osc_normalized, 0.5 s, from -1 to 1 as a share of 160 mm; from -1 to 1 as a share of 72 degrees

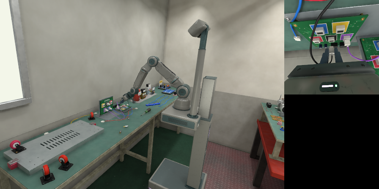R 700 60 71, 71 0 -71, 0 100 -1, 18. Base. Camera -297 1441 658, 46 -84 -28, -87 -49 6

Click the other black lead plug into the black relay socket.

[-0.010, 0.023, -0.022, -0.002, -0.002, 0.000, 1.00, 0.000, 0.000, 0.000]
